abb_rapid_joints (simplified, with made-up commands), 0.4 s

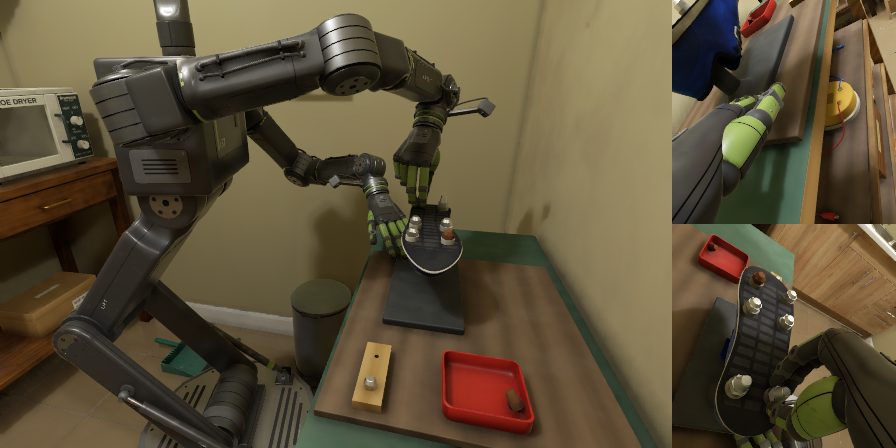R joints 104 -2 -115 59 110 -113 171, 496 -68 166, 0 -1 -100, -46 -89 1, 11, tips 15 34 124, 24 61 125, 6 60 125, -10 43 56, -22 42 51. L joints 30 30 -44 104 63 -62 -29, 431 39 -4, 5 -15 -99, -30 94 -16, 29, tips 56 -104 74, 26 -140 101, 5 -154 102, -18 -145 97, -40 -123 85. Torso joints 397. Base. Camera 364 -771 400, -5 92 -38, 100 5 -2
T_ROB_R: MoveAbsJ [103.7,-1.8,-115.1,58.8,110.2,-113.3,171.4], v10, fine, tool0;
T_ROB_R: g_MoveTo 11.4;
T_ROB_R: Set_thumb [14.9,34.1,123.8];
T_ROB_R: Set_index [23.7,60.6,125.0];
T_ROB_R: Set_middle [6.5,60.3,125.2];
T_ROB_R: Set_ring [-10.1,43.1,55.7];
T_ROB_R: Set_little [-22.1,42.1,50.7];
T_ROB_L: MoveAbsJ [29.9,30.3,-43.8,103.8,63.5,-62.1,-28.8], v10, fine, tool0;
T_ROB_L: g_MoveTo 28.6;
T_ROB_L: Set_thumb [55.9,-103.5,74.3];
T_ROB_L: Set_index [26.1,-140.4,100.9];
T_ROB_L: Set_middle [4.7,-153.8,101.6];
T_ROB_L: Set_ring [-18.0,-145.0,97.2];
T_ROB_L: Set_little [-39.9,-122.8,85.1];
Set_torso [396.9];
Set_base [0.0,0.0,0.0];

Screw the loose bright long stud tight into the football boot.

T_ROB_R: MoveAbsJ [111.1,2.2,-118.1,78.7,99.2,-102.1,150.4], v200, fine, tool0;
T_ROB_R: g_MoveTo 22.3;
T_ROB_R: Set_thumb [15.6,28.2,123.9];
T_ROB_R: Set_index [23.7,64.6,125.0];
T_ROB_R: Set_middle [6.4,66.3,125.3];
T_ROB_R: Set_ring [-10.2,43.4,55.6];
T_ROB_R: Set_little [-21.7,42.1,50.6];
T_ROB_L: MoveAbsJ [31.0,29.5,-45.6,102.2,61.6,-65.0,-27.3], v30, fine, tool0;
T_ROB_L: g_MoveTo 13.1;
T_ROB_L: Set_index [26.4,-143.2,97.1];
T_ROB_L: Set_middle [4.6,-128.2,122.5];
T_ROB_L: Set_ring [-18.0,-144.9,97.3];
T_ROB_L: Set_little [-40.0,-122.7,85.3];
Set_torso [398.3];
